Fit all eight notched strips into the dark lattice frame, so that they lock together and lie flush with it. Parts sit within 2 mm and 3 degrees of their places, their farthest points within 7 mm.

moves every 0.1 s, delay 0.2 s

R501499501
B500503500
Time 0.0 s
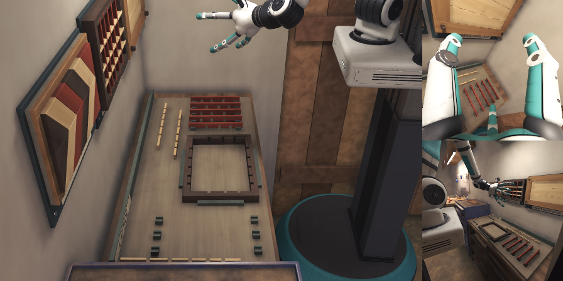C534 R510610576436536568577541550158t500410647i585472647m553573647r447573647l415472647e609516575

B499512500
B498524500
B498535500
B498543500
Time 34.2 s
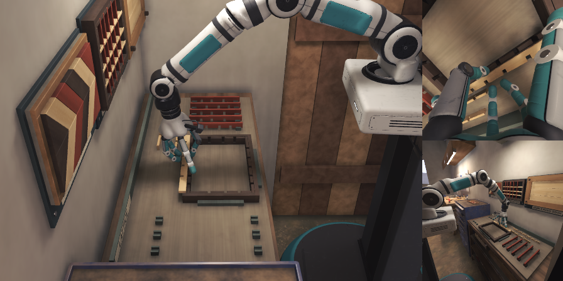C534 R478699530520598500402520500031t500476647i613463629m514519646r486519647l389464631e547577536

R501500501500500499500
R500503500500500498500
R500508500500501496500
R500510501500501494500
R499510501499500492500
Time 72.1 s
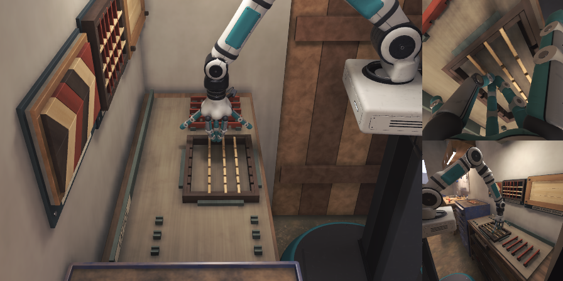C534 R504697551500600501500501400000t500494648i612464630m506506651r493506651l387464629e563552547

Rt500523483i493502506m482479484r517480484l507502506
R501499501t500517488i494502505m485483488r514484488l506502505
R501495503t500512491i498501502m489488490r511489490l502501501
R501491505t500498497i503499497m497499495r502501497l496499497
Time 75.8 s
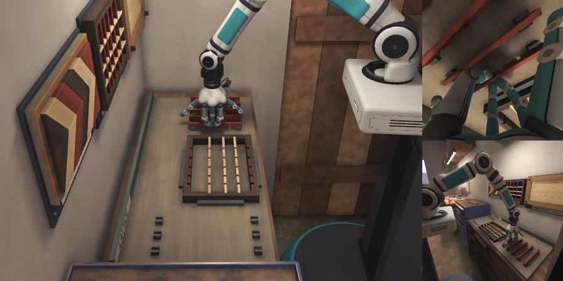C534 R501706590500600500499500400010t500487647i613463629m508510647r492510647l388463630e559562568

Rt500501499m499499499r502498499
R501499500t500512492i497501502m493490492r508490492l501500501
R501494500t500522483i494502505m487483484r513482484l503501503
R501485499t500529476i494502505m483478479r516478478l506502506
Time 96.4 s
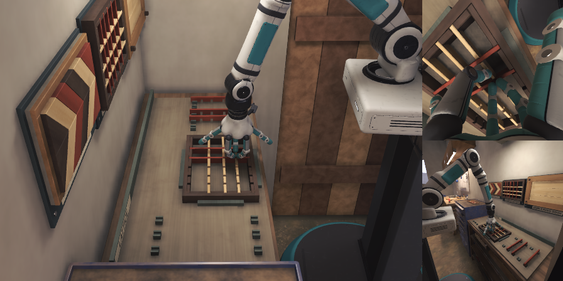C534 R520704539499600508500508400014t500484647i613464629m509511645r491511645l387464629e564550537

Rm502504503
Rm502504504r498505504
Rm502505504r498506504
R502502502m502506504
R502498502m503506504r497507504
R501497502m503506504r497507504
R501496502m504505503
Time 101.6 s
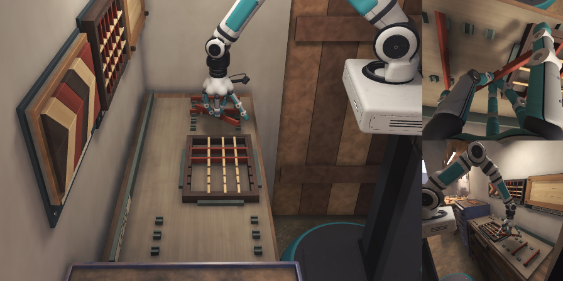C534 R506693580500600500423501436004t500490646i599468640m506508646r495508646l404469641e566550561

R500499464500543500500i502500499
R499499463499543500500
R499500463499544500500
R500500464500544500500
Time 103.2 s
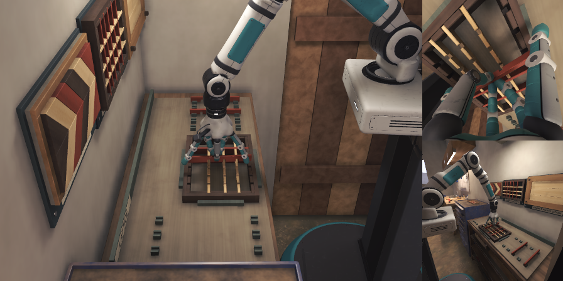C534 R504698524500600501499499600004t500490646i599468641m506508646r494508646l411471645e563552533

hold
hold
R500502502
R500505502502500500500
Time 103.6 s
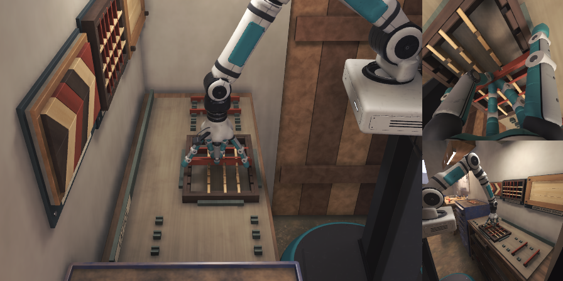C534 R504699524500600500500500600004t500490646i599468641m506508646r494508646l411471645e562553532

R500506501
R501504500
R501504501r514477480
R501504501
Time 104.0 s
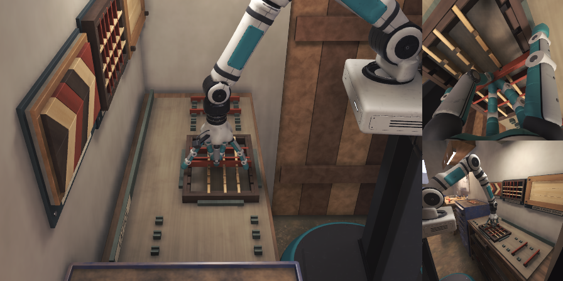C534 R504702524500600502500498600004t500490646i599468641m506508646r494508646l411471645e561555532

hold
hold
hold
hold
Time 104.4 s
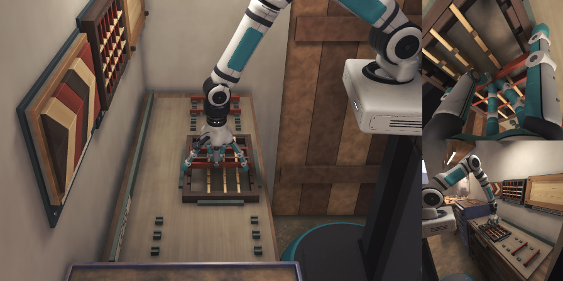C534 R504703524500600502500498600004t500490646i599468641m506508646r494508646l411471645e560555532

R501502501t500515491m494489493r508487491
R501504501t500501500i501500500m500499500r500499500
R501503501t500499500m500501500r500501500
R501501501
Rt500500499m500500499r500500499
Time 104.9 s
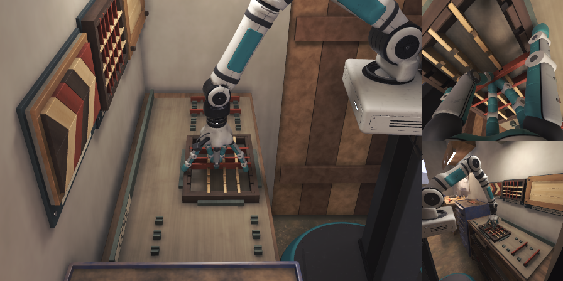C534 R504704524500600502500498600006t500489647i599468641m507509647r494509647l411471645e560556532

Rt500500499i499500501m500500499r500500499
R501498500t500497499m502502499r498502499
R501496500t500497499i499500501
R501492501
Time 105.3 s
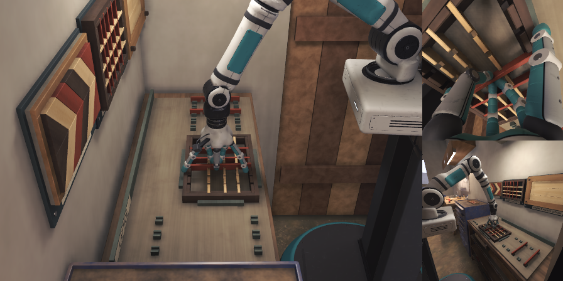C534 R504704524500600502500498600009t500488646i599468640m508510646r493510647l411471645e560556532

R503489501t500499500
R512488499498500500500t500499501i507498495m500501501r499501501l489497494
R523490496497500500500i506498496m500501501r499501501l484495491
R530493495495500500500t500499501i510496492l482494489
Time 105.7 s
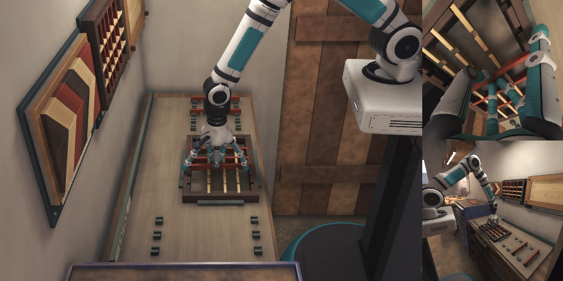C534 R505701524500600502500498600014t500485645i598468641m509512646r491512646l411471645e562553532

R531497495493500500500i506498495r499501500l488496491
R523500497494500500500i505498495m501501500l493498494
R514502498496500500500i505498495
R507502499i505498495l494498495
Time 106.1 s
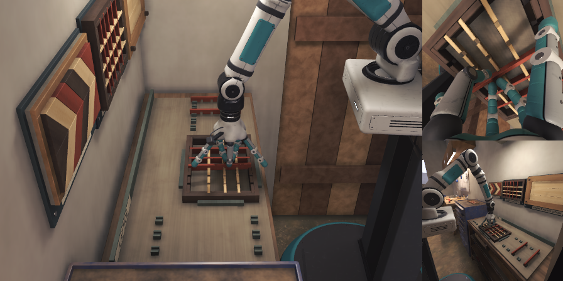C534 R516699522500600494500506600016t500484646i607465634m509513647r491513647l393465634e567548533

R503503501499500499500
R501505501
R501507501
R501509501l497499497
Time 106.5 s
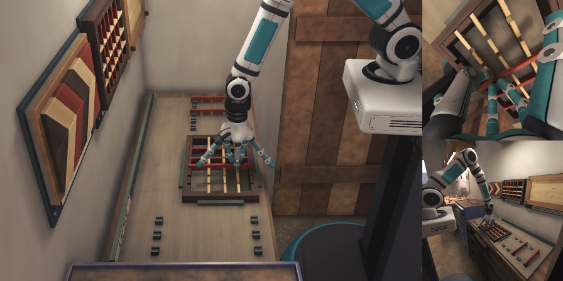C534 R519701521500600492500508600017t500484646i612464630m510514646r490513646l390464632e566548533

R502512501
R503512500m501501502r499503502
R504512500r498505504
hold
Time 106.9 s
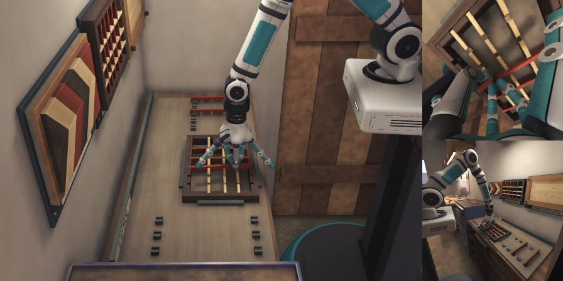C534 R519703522500600492500508600015t500484646i612463629m509512645r491511645l389464631e564551533

Rm503503503
Rr498505503
Rm503504503r498506503
Rr497507503
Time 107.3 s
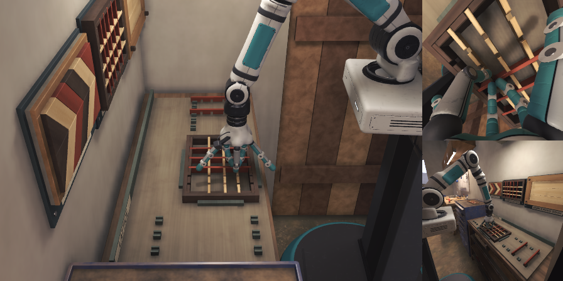C534 R519704522500600492500508600013t500484646i612463629m508511645r492510645l389464631e564550533

R502501500m504505504r497507504
R502497500r497508504
R502496500
R501493503m504504503r497505503
R500484511
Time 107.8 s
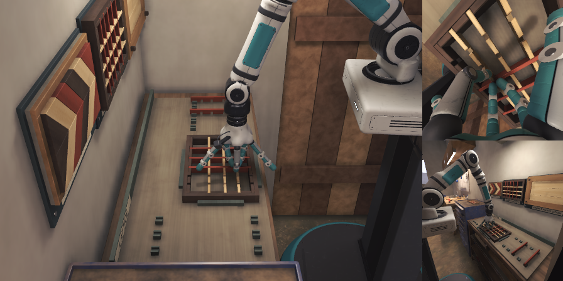C534 R519703521500600492500508600019t500484646i612463629m510514648r490516648l389464631e565550533

R498476522501500501500m500499499r500498499
R495479540502500501500m498497498r502496498
R493488554502500500500r502496497
R492496562503500499500m498498498r501497498
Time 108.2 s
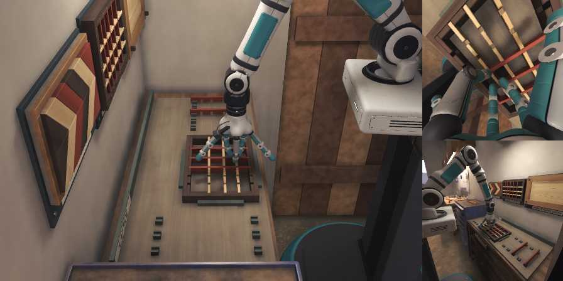C534 R518695530499600493500507600021t500484647i612463629m511515648r489516648l389464631e569545539

R492499563503500500500m499499499
R493499563503500500500
R493499563503500500500
R493499563
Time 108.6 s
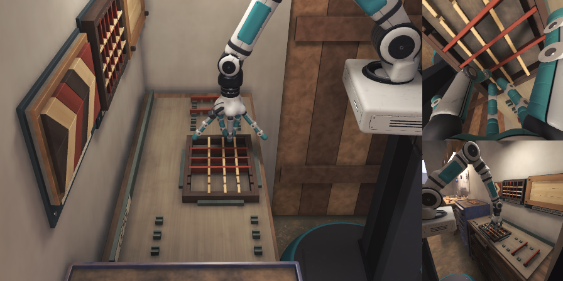C534 R514695557500600496500504600017t500484647i612463629m510513647r490513646l389464631e569546552

R493500563502500500500
R492500563502500500500
R492499563502500500500
R493500563
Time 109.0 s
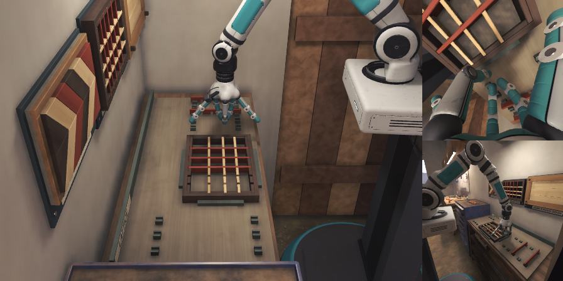C534 R511695584500600498500502600017t500484647i612463629m510513647r490513646l389464631e568550565

R493502560
R494507551
R496512539
R498514523
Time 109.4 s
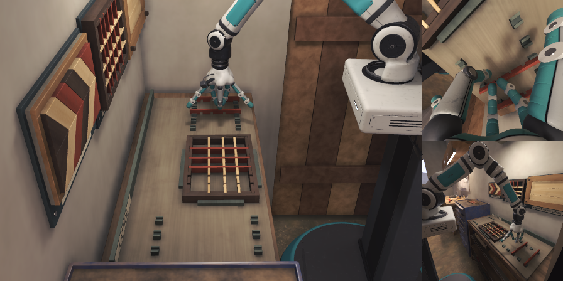C534 R507696609500600499500501600017t500484647i612463629m510513647r490513646l389464631e567557577

R499512510
R500507502
hold
R501499499501500501500
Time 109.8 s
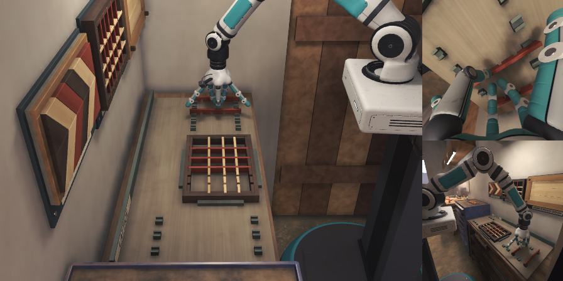C534 R507701616500600499500501600017t500484647i612463629m510513647r490513646l389464631e565563581

hold
hold
R501501499
R501503499
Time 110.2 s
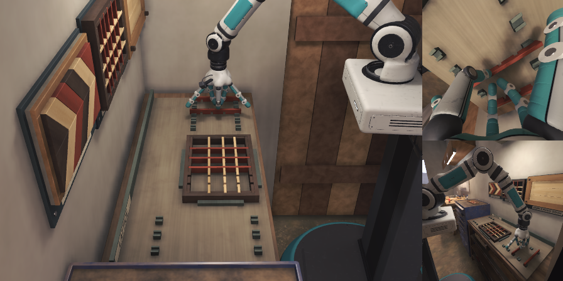C534 R507701616500600500500500600017t500484647i612463629m510513647r490513646l389464631e565563581

R501506499
R501508499
R501508500
R501505500
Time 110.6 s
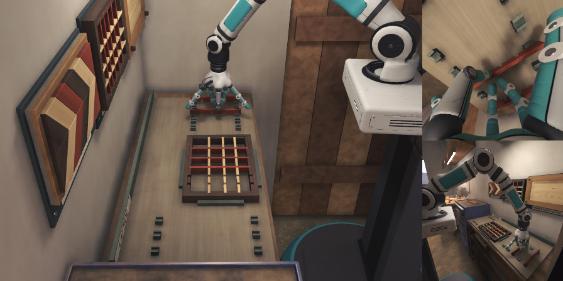C534 R507704616500600500500500600017t500484647i612463629m510513647r490513646l389464631e564564581

hold
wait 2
R501500500t500503500m498497500r502498500
R501501500t500505500m497496500r503496500
Rt500505500m497496500
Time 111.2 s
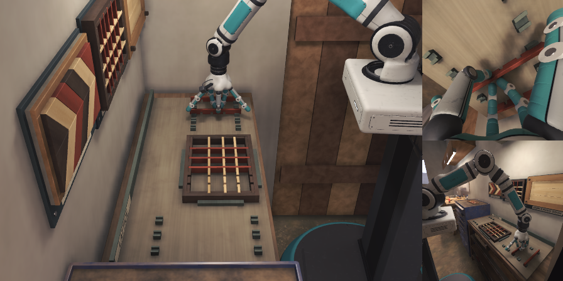C534 R507706616500600500500500600017t500484647i612463629m510513647r490513646l389464631e564565582

Rt500505500m496496500r503496500
Rm496495500r503496500
R500498500t500500499m499499500r502497500
R500493500t500511493i498501502m494491493r506492494l500501500
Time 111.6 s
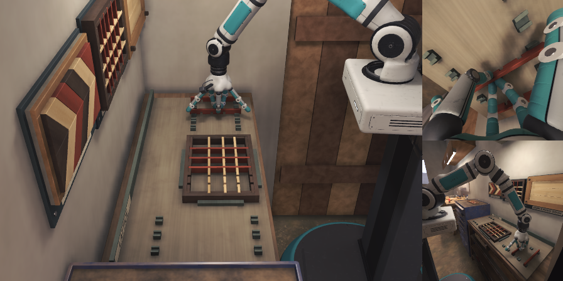C534 R507706616500600500500500600008t500488647i612463629m507510648r493510647l389464631e564565582

R501486499t500523484i496502504m488483485r512484486l503501502
R501476494500496500500t500530477i494502505m484478479r516479480l506502505
R501471487500490500500t500528478i494502505m484479481r515480481l506502505
R500475475500479500500i494502505l504501503
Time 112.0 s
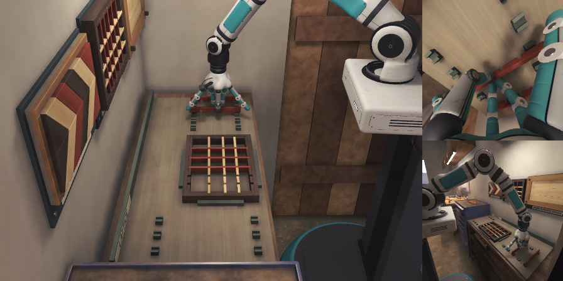C534 R507702615500600500500500600004t500490646i610464631m506508646r494508646l392465634e566562580

R500485464500468499500i494502505l503501502
R500493458500463499500i494502504
R500497457500462500500t500527479i494502504
R500499456500461500500i493502504l498499499
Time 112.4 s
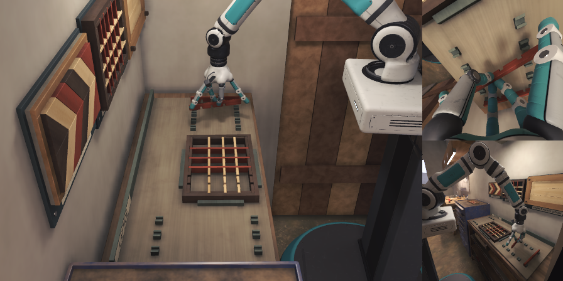C534 R506694603500600500464500593004t500491645i603467637m505508646r494508646l401468641e567554572

R500499456500461500500i493502504
R500499456499461500500i493502504
R500499457499462500500i493502504
R500500457499462500500
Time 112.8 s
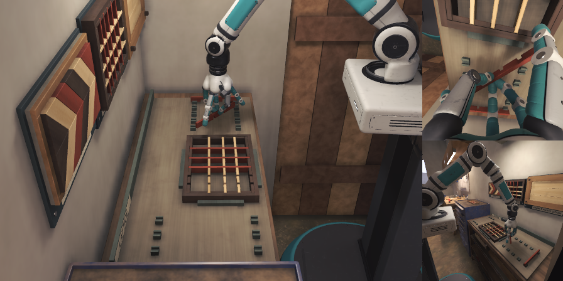C534 R506693585500600501419500559004t500491645i595469642m505508646r494508646l401468641e567551563

R499499457500461500500
R500499456500461500500
R500499456499461500500m485479481l501500501
R500499457499462500500
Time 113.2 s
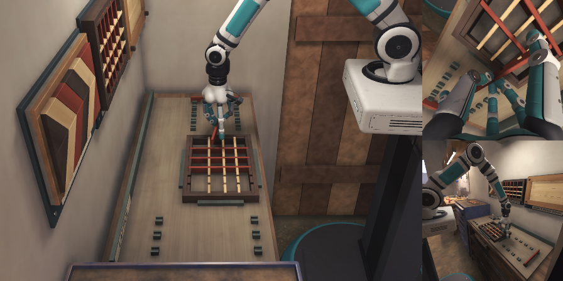C534 R505693566500600501400500505004t500491645i590471645m505508646r494508646l400467640e566549553

R500499457500462500500
R500499457500461500500
R500499457499461500500
R500499458499462500500
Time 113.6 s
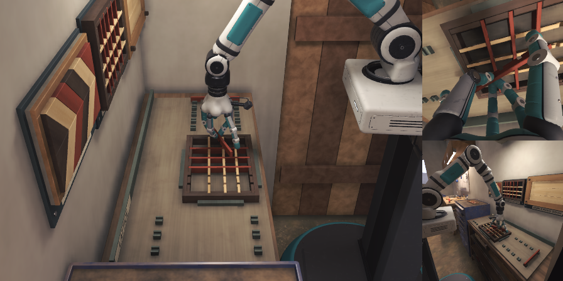C534 R505693547500600501414500450004t500491645i590471645m505508646r494508646l402468641e565549543

R500499458499462500500
R500500458500462500500
R500501459500463500500
R500505465499468500500
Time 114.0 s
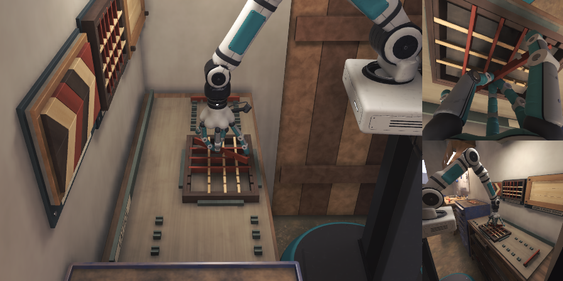C534 R504693528500600500455500411004t500491645i590471645m505508646r494508646l402468642e565549534

R500509473499475500500m486479481r514479482l498500499
R501511485499485500500
R501510494499494500500
R501506499500498501500
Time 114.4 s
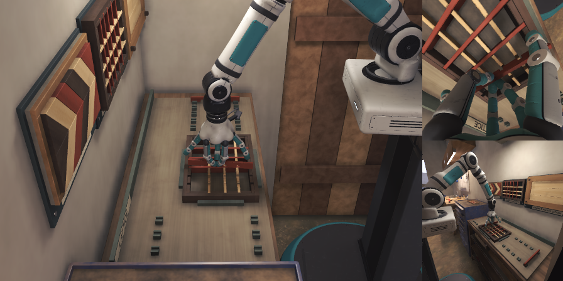C534 R504697514500600500497500400004t500491646i590471645m506508646r494508646l402468641e563553527

hold
hold
R501498501499501500500
hold
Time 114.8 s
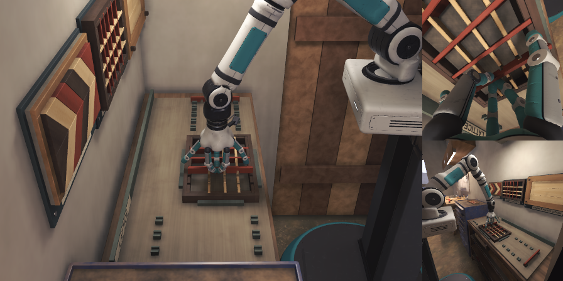C534 R504699513500600500500500400004t500491646i590471645m506508646r494508646l401468640e563554527

hold
hold
hold
R500502501498500500500
R499505501497500500500
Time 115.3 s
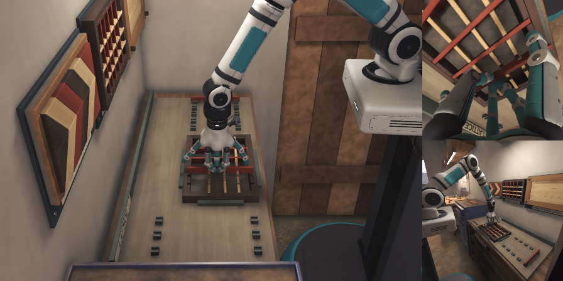C534 R504699513500600500500500400004t500491646i590471645m506508646r494508646l401468640e563554527

R500506501
R501505501499499500500
R501504501
R501504501
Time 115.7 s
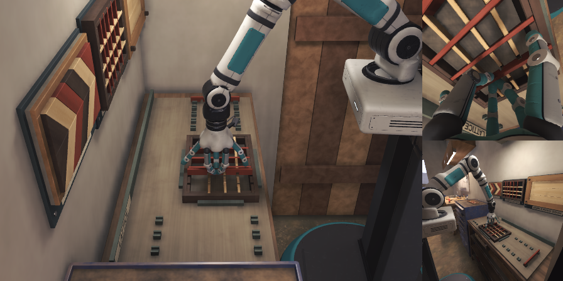C534 R504701513500600497500497400004t500491646i590471645m506508646r494508646l401468640e561555528

hold
hold
Rt500528478m486479483r513480483
hold
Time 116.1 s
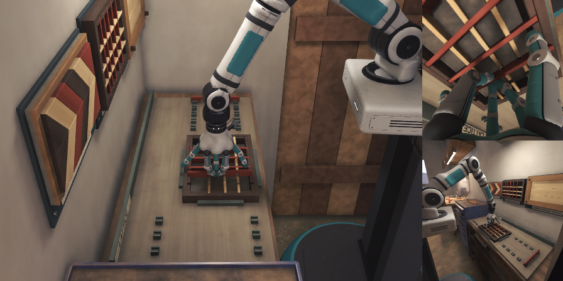C534 R503703513500600497500497400004t500491645i590471645m505508646r494508646l401468640e561556528

R502500500t500522485m489484488r510484488
R502502500t500508495m496494496r504494496
R502505500t500499500m500500499r500500499
R502505500m500500499r500500499
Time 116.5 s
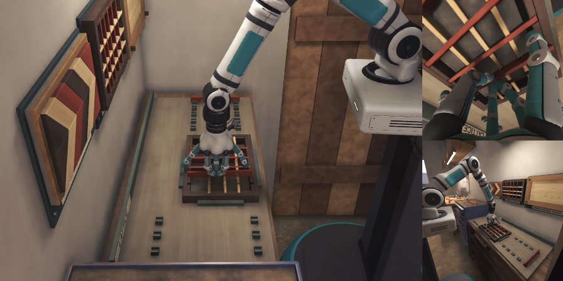C534 R504703513500600497500497400005t500490646i590471645m506509647r494509646l401468640e560556527

R502503501t500499499m501500499r500500499
Rt500500499m500501500r500501500
R501499501t500498499m501502500r499502500
R500497501t500497500m502503500r498502500
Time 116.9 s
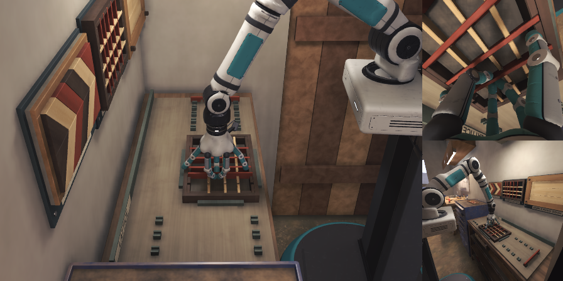C534 R504705513500600497500497400009t500488646i590471645m507510646r492510646l401468640e560557527

R500495501t500497500m501502500r499502500
R501492501i508498496m502502500l496498497
R503489501i513496492r499501500l491497493
R513488503502500500500t500499501i514495491
